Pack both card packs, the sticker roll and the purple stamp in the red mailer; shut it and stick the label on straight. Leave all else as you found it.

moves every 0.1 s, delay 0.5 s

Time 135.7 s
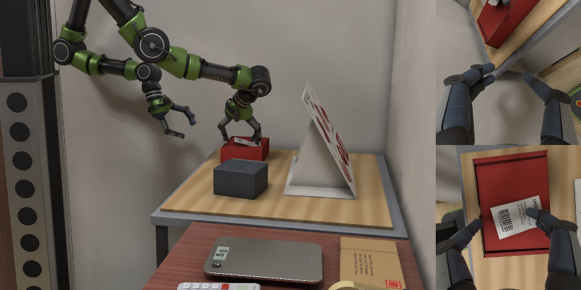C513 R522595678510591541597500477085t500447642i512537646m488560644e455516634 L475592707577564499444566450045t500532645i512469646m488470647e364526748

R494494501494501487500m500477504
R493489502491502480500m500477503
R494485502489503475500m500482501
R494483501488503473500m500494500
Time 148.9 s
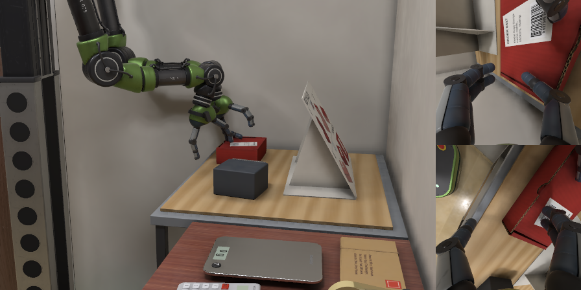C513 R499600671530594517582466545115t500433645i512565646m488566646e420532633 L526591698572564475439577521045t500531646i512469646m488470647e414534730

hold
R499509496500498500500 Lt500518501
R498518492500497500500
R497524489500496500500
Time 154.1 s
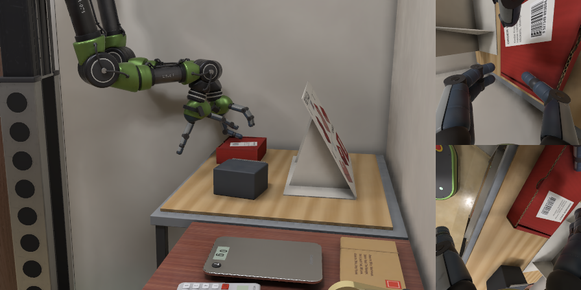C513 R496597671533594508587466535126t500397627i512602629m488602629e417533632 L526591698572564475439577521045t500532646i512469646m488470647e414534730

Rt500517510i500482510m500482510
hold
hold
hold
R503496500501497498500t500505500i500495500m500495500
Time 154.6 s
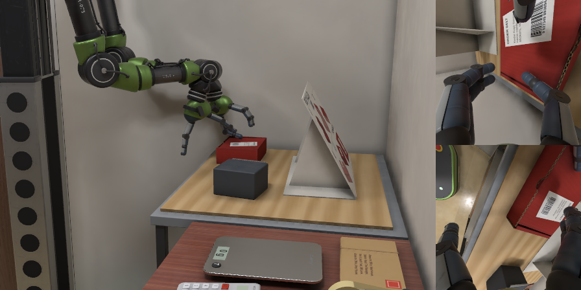C513 R496597671533594508587466535126t500412638i512588639m488588640e417533632 L526591698572564475439577521045t500531646i512469646m488470647e414534730

R507493500503493497500t500513500i500488500m500488500
R510489501505490495500t500513500i500488500m500488500
R512487501505489495500t500512500i500489500m500489500
R512486501506489494500t500512500i500489500m500489500
R513486500506488494500t500512500i500489500m500489500
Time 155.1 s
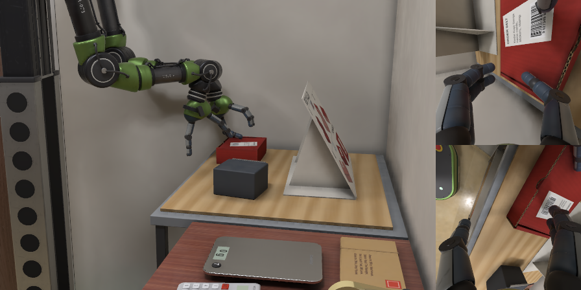C513 R496597671533594508587466535126t500425645i512574647m488574647e417533632 L526591698572564475439577521045t500531646i512469646m488470647e414534730

R512486500506488494500t500512500i500489500m500489500
R512486500506488495500t500512500i500489500m500489500 Lt500518500
R512486501505488495500t500511500i500489500m500489500
R513486501506488494500t500505500i500490500m500490500
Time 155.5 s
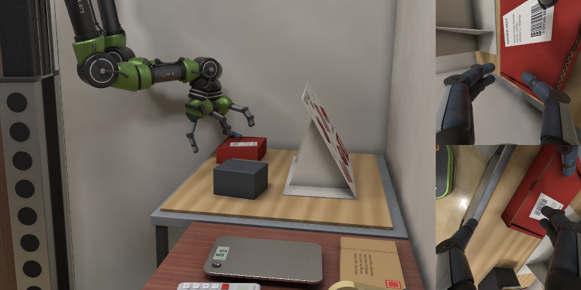C513 R498594671536592515583461540105t500439645i512561647m488561647e416533631 L526591698572564475439577521045t500531646i512469646m488470647e414534730

R513487501506488494500t500504500i500495500m500495500
R513488500506488494500i500499500m500500499
R512490501505489494500t500507499i500497499m500497499
R511492500505489495500t500501500i500499500m500499500 Lt500517502
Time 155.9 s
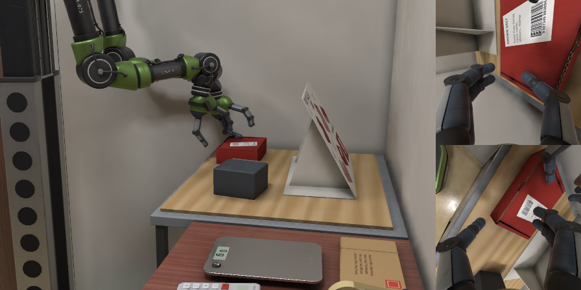C513 R502590671539589525575454548078t500453646i512548647m488548647e416533630 L526591698572564475439577521045t500531646i512469646m488470647e414534730

R510495500505490495500t500505500i500495500m500495500
R510497500504491496500t500498500i500499500m500499500
R510499500504491495500
R510499500504491496500i500501500m500501500
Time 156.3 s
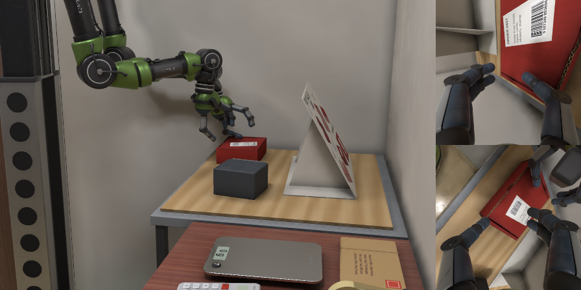C513 R506586672540585535566447553063t500460646i512540647m488540647e416533629 L527591698572564475439577521045t500532645i512469646m488470647e414534730

R510499500505491495500t500499500i500501500
R510499500505491496500
R510499499505491495500
R510500499504491496500
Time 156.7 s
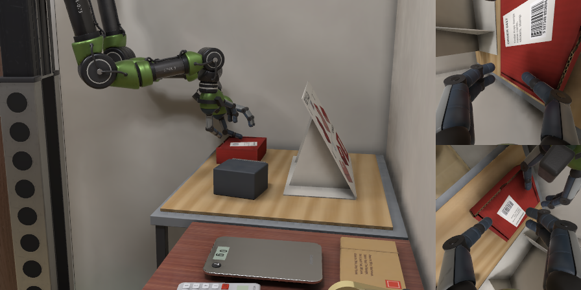C513 R510583672540580544557441557056t500464645i512537647m488537646e417533629 L527591698572564475439577521045t500532645i512469646m488470647e414534730

R510500500504491495500
R510500500504491496500 Lt500517502
R508504502504492496500
R506509503503493497500
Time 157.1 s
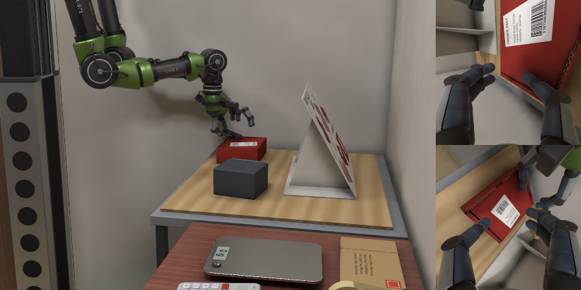C513 R513583672539576552548436559059t500461645i512537647m488537646e418533628 L527591698572564475439577521045t500532645i512469646m488470647e414534730

R504514505
R503516505
R502516505
R500515504
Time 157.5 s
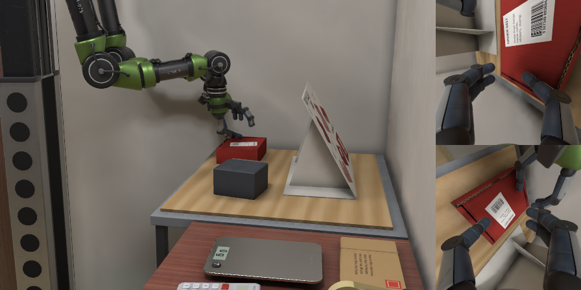C513 R516583672537572559539431561059t500461645i512537647m488537646e419533628 L527591698572564475439577521045t500532645i512469646m488470647e414534730

R500513503
R500511502
R500507501
hold
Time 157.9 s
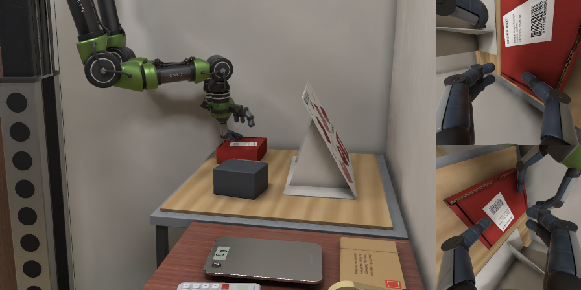C513 R518586674535570563534428561059t500461645i512537647m488537646e421532628 L526591698572564475439577521045t500532646i512469646m488470647e414534730

Rt500497501
R500503501501500500500t500495501
hold
Rt500494501
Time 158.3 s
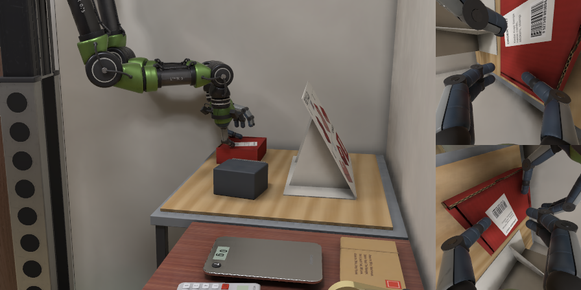C513 R518590675535570563534428561058t500462645i512537647m488537646e421532628 L526591698572564475439577521045t500532646i512469646m488470647e414534730

Rt500493501
R499503502499500497500t500492501
R498503503497500495500t500491501
R498503504497500494500
R498503505t500490501
R499504506
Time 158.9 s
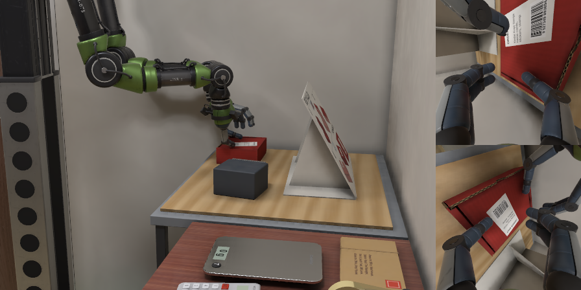C513 R518591674535570563534428561056t500464645i512537647m488537646e421532628 L526591698573564475439577521045t500532646i512469646m488470647e414534730

R500504507 Lt500518501
R500505508t500491501
R500505508
R500505508
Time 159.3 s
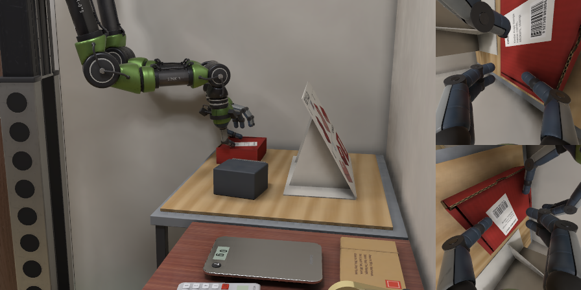C513 R518591675538570561531429563057t500463645i512537647m488537646e420533628 L526591698573564475439577521045t500532646i512469646m488470647e414534730

R499505508t500491501
R499506508
Rt500492502
Rt500493502
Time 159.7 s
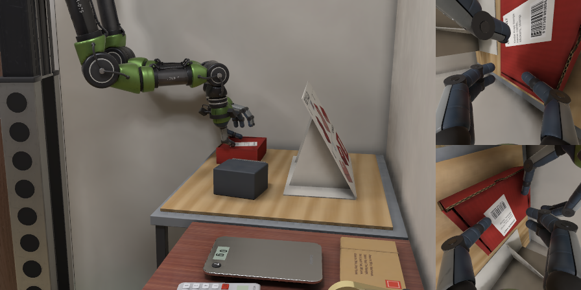C513 R518590676539570560530429564059t500462645i512537647m488537646e419533629 L526591698573564475439577521045t500532646i512469646m488470647e414534730

Rt500494502
Lt500517501
hold
Rt500494501
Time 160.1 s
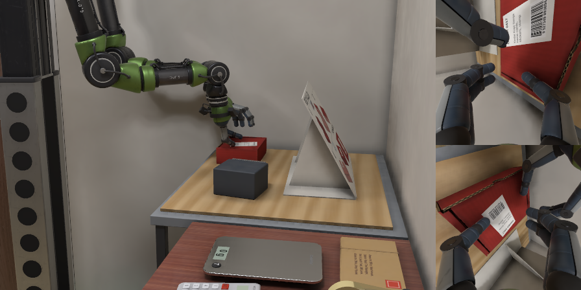C513 R518590677539570559530429564061t500459645i512537647m488537646e420533629 L526591698573564475439577521045t500532646i512469646m488470647e414534730

R499507507t500495501
R499506509
R499506510
R499505511t500495500
R499505512t500496500
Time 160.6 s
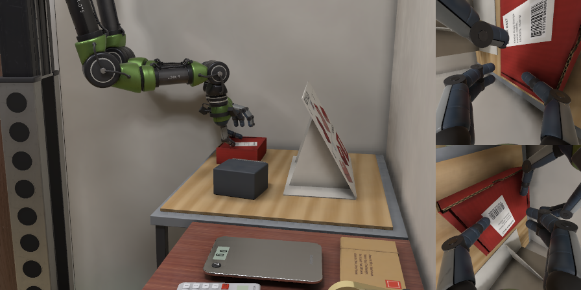C513 R518590677539571559530430565061t500460646i512537647m488537646e420532629 L526591698573564475439577521045t500532646i512469646m488470647e414534730

R499505512t500498500
hold
Rt500501501
Rt500502501
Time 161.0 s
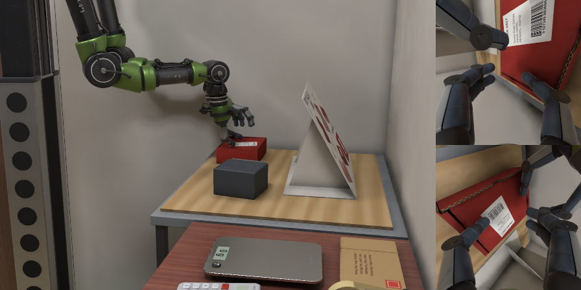C513 R518590678539571559530430565062t500459646i512537647m488537646e420532629 L526591698573564475439577521045t500532646i512469646m488470647e414534730

Rt500504501
Rt500505501
hold
Rt500506501
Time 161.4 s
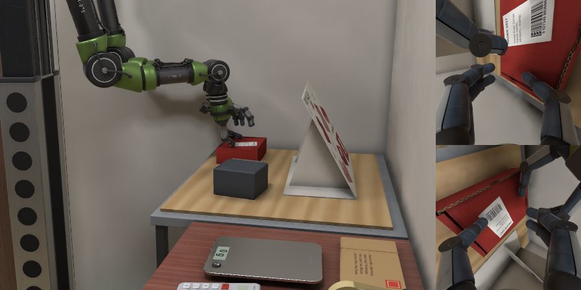C513 R518589679539571558529430565065t500456645i512537647m488537646e420532630 L526591698572564475439577521045t500532646i512469646m488470647e414534730

R499505509t500507501
R499504509t500508501
R499502510t500508501
Rt500509501
R499501510t500510501
R499500510
Rt500512500
R499500510t500514500
R500499509t500515499 Lt500516501
Rt500516499
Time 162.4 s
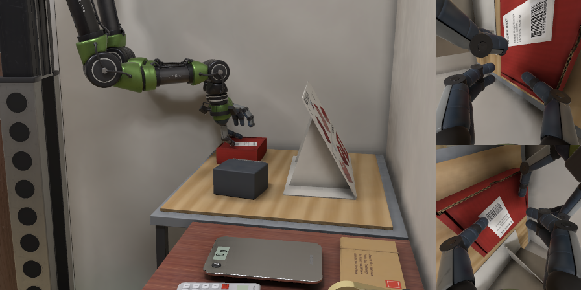C513 R518589679539571558529430565064t500456646i512537647m488537646e420532630 L526591698572565476439576522045t500532646i512469646m488470647e414534730

R501498508t500517498
Rt500518498
Rt500518498
Rt500518498
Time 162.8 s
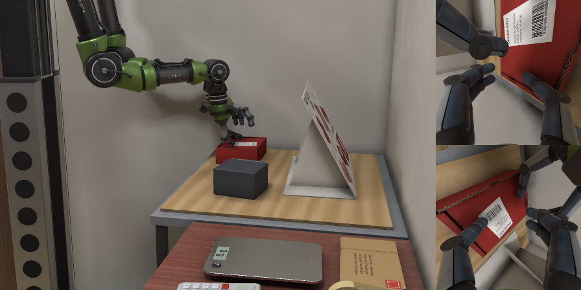C513 R518589679539571559530430565065t500456646i512537647m488537646e420532630 L526591698572564476439576521045t500532646i512469646m488470647e414534730

Rt500515498
Rt500495500
Rt500489501
Rt500489501
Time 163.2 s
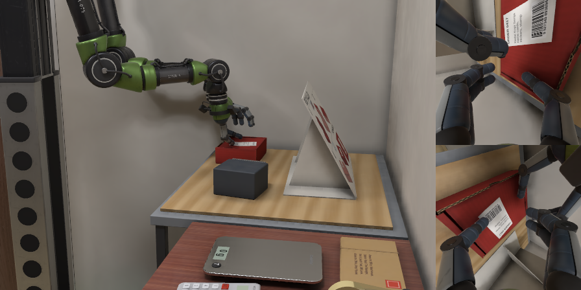C513 R517589679539571559530430565063t500457646i512537647m488537646e420532630 L526591699572565476439576522045t500532646i512469646m488470647e414534730

R499500498
Rt500497500
hold
hold
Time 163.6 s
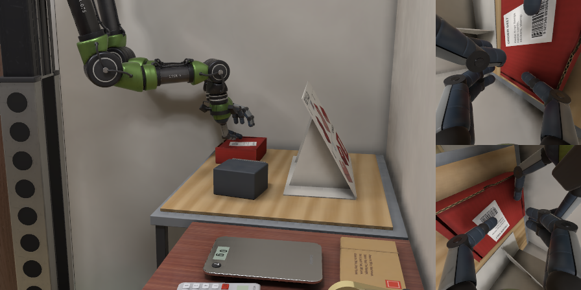C513 R518588682539570560530428563050t500470644i512537647m488537646e420532630 L526591699572564475439576521045t500532645i512469646m488470647e414534730

R500500499 L499498499500501500500
L500491499500502500500
L504488499500507500500
R499498500 L508490499500512501500
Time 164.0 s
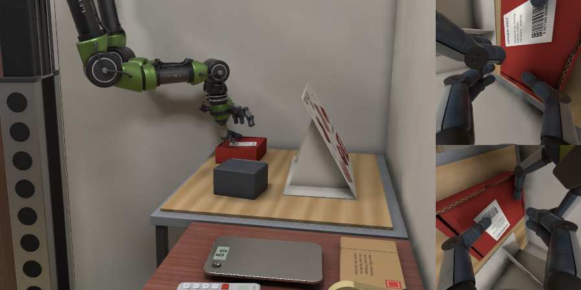C513 R518588681539569561530428563059t500461645i512537647m488537646e420532630 L526591699572564475439576521045t500532645i512469646m488470647e414534730

R497494500501503501500 L513493499501517502500t500507500
R497489500502506501500 L516495498501520502500t500502500
R497490500504512503500 L518497498501521502500t500497500
R497494499505517504500 L518497498501521502500t500490499
R497498499506521504500 L516500498501519502500t500488499
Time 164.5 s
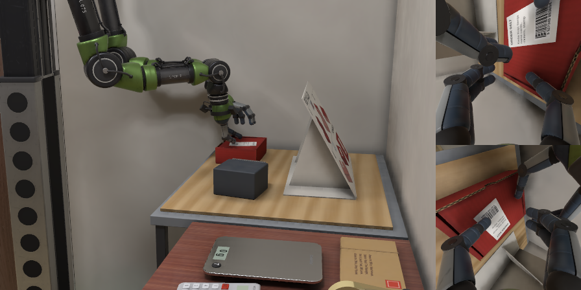C513 R518589681539569561530428563059t500461645i512537647m488537646e420532630 L528589698571565473440576523054t500541647i512469646m488470647e414534730

R497500498507522504500 L512503498501515502500t500490499
R496500498507523504500 L507506498501510501500
R496501499507523505500 L504509499
R496501499507523505500 L501511500
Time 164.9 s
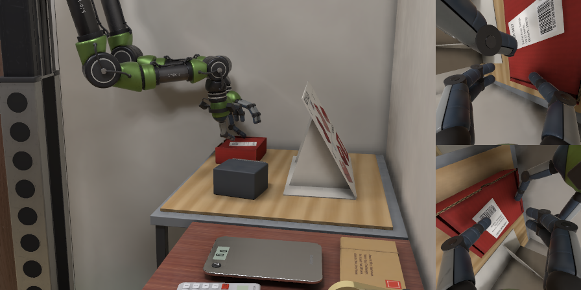C513 R518586681542569559535427559059t500461645i512537647m488537646e419533630 L532588697563566460444575536057t500544647i512469646m488470647e421533729

R496501499507523505500 L500511500500501500500t500499500
R497501499507523505500 L499509500
R497501499507523505500
R497501499507524505500
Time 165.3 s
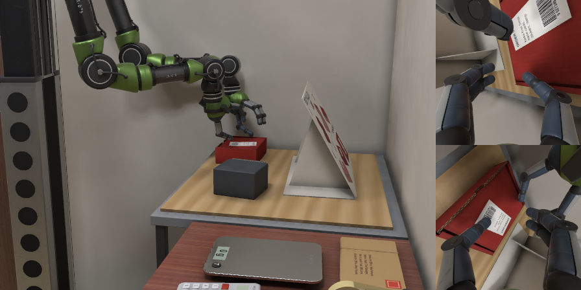C513 R517586680552567553551426544059t500461645i512537647m488537646e416533629 L536589696555568451449573545046t500533646i512469646m488470647e429531729

R497501499507523505500 Lt500504501
R497502499506522505500 L500502499t500505501
R498503499506520504500 Lt500506501
R499506500504515503500
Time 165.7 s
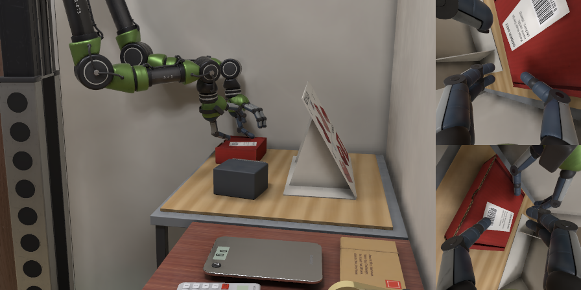C513 R517586680561566544563426524059t500461645i512537647m488537646e414534628 L536592697554568450450573546042t500529645i512469646m488470647e430530729

R500510500 Lt500507501
R500512499 Lt500507502
R500511499 Lt500508502
hold
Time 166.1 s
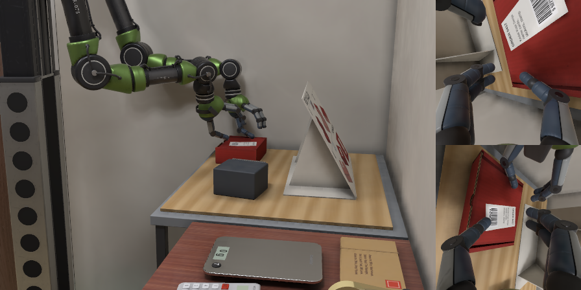C513 R516587679566567533570429503059t500461645i512537647m488537646e412534628 L536592697554568450450573546041t500528645i512469646m488470647e430530729

Lt500509502
hold
Rt500498501 Lt500509501
R500501500 Lt500510501
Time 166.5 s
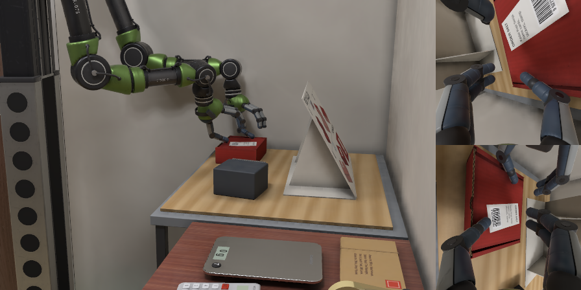C513 R516590679568568528572430494059t500461645i512537647m488537646e412534628 L536592697554568450450573546042t500529645i512469646m488470647e430530729

hold
Rt500497501
R502501500 Lt500510502
R503501500t500496500 Lt500511502
R505501500t500496500
R505501499t500496500
R506500499 Lt500511501
R505501499 Lt500512501
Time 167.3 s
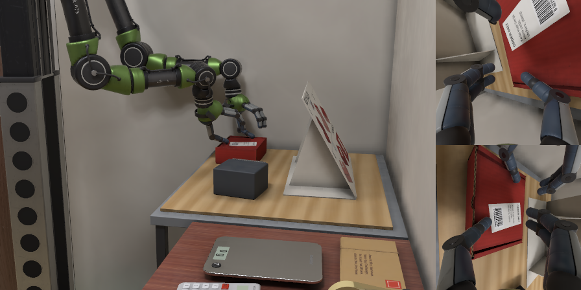C513 R516591679568568528572431494058t500463646i512537647m488537646e412534628 L536591696554568450450573546043t500530645i512469646m488470647e431530729

R505501499
Rt500497501
R503501500
R502501500 Lt500512501
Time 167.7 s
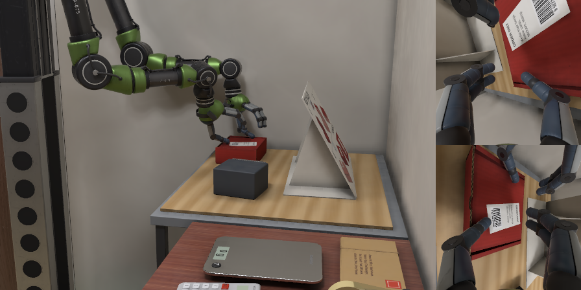C513 R517590679568568528572431494059t500461645i512537647m488537646e413534628 L537591696554568450450573546044t500530645i512469646m488470647e431530729

hold
hold
R502501500t500498500 Lt500513501
R503501500
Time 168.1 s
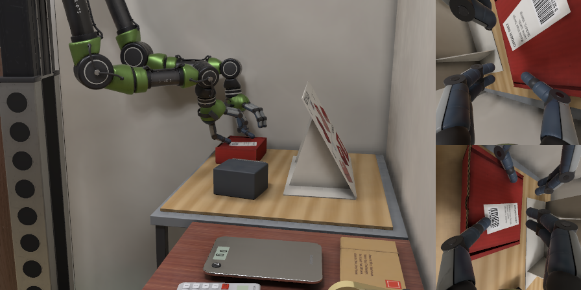C513 R518590679568568528572431494060t500460645i512537647m488537646e414534629 L537591696554568450450573546044t500531645i512469646m488470647e431530729

R503500500t500499500
R502498500500500498500
R502497500500500496500
R501495500500500495500t500501500 Lt500513502
R501494500500500494500t500503500
R501493500499500493500
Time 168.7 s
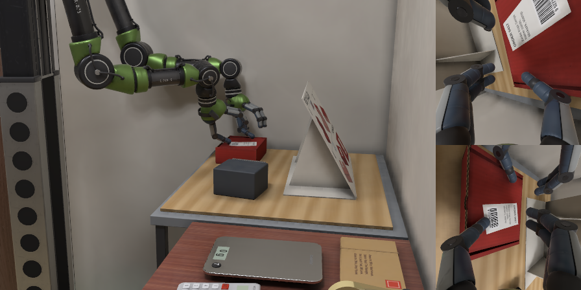C513 R519590679568568528572431494061t500459646i512537647m488537646e414534629 L537591696554568450450573546044t500531645i512469646m488470647e431530729

R501492500499500493500t500506500
R501492500499500493500t500507500
Rt500508500
R502496500500500496500t500509500
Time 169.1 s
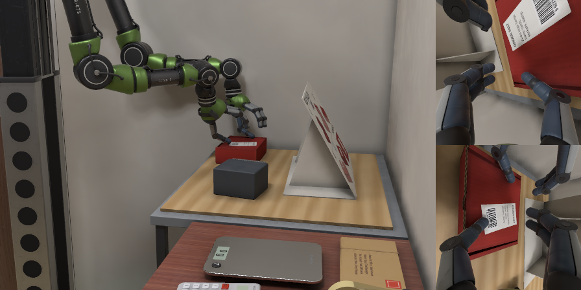C513 R519589679569566528570429494064t500456646i512537647m488537646e414534629 L537591696554568450450573546044t500531645i512469646m488470647e431530729

Rt500510499 Lt500513501
Rt500510499
R502498501t500510499
hold
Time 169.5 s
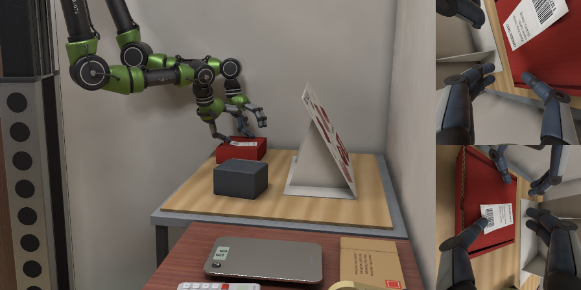C513 R519587679573562527566425494065t500456646i512537647m488537646e411534628 L537591696554568450450573546045t500531646i512469646m488470647e431530729

hold
R504497500500499497500t500506500
R505496499500498495500
R506494499500498492500t500504500 Lt500514501
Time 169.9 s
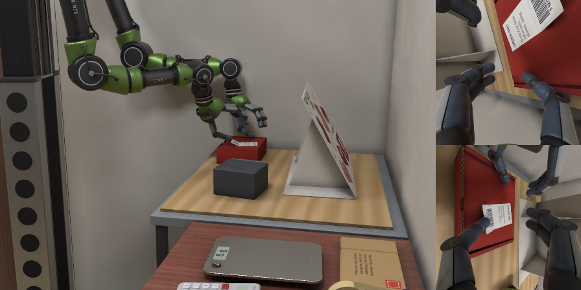C513 R519587678574561527565424495060t500460645i512537647m488537646e410534627 L537591696554568450450573546045t500531646i512469646m488470647e431530729

R506494499500499490500t500502500
R506495499499500489500
R505496499499500489500t500499501
R504497500499500491500t500497501
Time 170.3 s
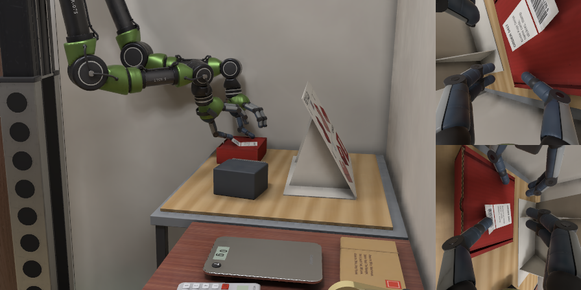C513 R519586678574561528564424495057t500464645i512537647m488537646e410534627 L537591696554568450450573546045t500531646i512469646m488470647e431530729

R503497500499500492500t500496501
R503498500499500492500t500495501
R503499500500500493500t500495500
R502500500500500495500
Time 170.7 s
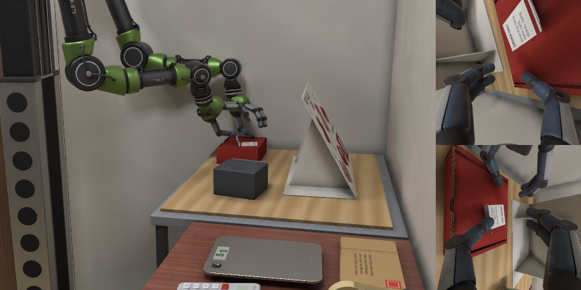C513 R521584678579554529557418496053t500467645i512538647m488537646e408534627 L537591696554568450450573546044t500531646i512469646m488470647e431530729

hold
hold
hold
hold
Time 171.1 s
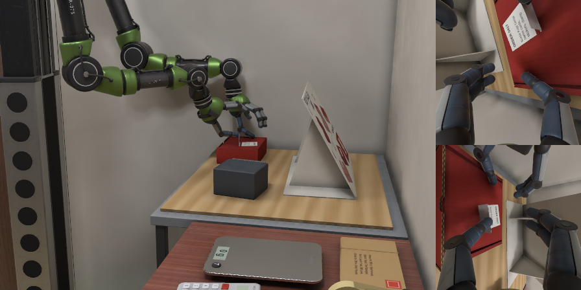C513 R522583678584547528550413497057t500463646i512538647m488537646e406535626 L537591696554568450450573546045t500531646i512469646m488470647e431530729

hold
hold
R500500502
hold
Lt500515501
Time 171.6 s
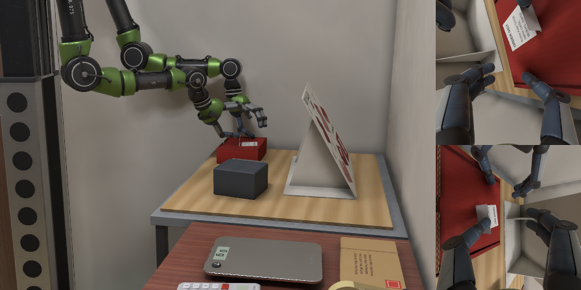C513 R523583678585544528547412497060t500461646i512538647m488537646e405535626 L537591696554568450450573546045t500531646i512469646m488470647e431530729

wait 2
R501503500500500505500
R502506500501500510500
R504509500501500516500
R505511500501500519500
R505511500501500522500
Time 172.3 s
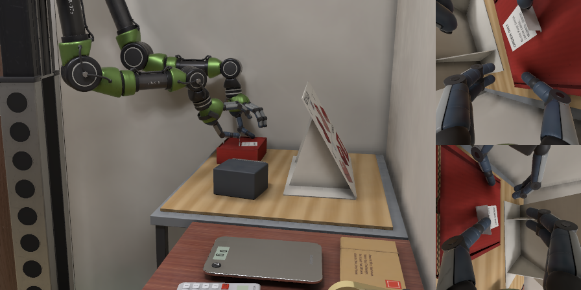C513 R523583678585544528547412497060t500461646i512538647m488537646e406535626 L537591696554568450450573546045t500532646i512469646m488470647e431530729

R505510500502500524500
R505509500502500525500
R504509500502500525500
R504508500502500524500
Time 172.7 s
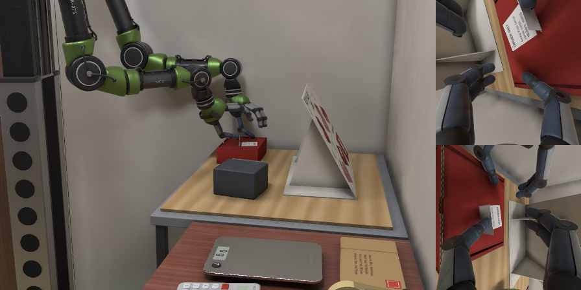C513 R523585678580552528556417496060t500461646i512538647m488537646e409534627 L537591696554568450450573546045t500532646i512469646m488470647e431530729

R503507500501500523500
R502504500501500517500
R501502500
hold
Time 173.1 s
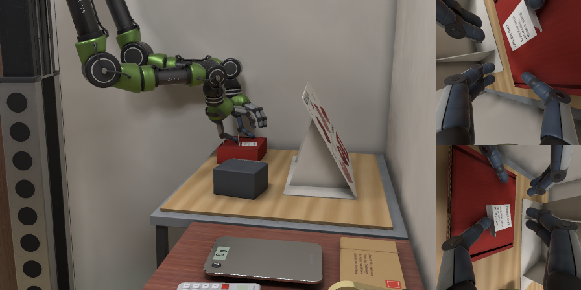C513 R525589678565570529574433494060t500461646i512538647m488537646e419533630 L537591696554568450450573546045t500532646i512469646m488470647e431530729

hold
hold
Rt500498500
Rt500504500i500496500m500496500
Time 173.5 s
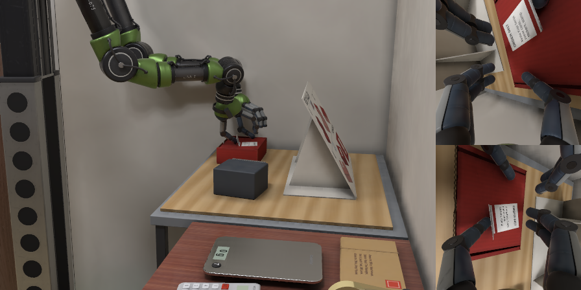C513 R525592678549582531587451493058t500462645i512538647m488537646e431529633 L537591696554568450450573546045t500532646i512469646m488470647e431530729

R498501500t500505500i500495500m500495500
R497501500i500495500
R496502500t500505500i500495500m500495500
R496502500t500505500i500495500m500495500
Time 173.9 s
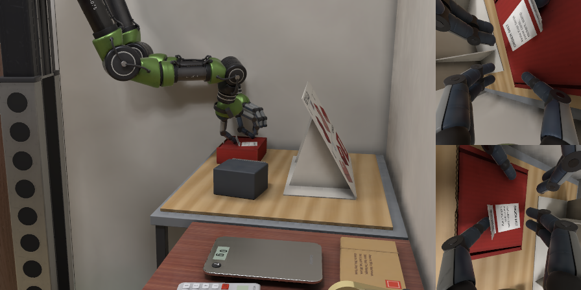C513 R525592678547583531588453493059t500462645i512538647m488537646e433528634 L537591696554568450450573546045t500532646i512469646m488470647e431530729

R495502501t500505500i500495500m500495500
R495502501t500505500i500495500m500495500
R495502501t500505500i500495500m500495500
R495502501t500505500i500495500m500495500
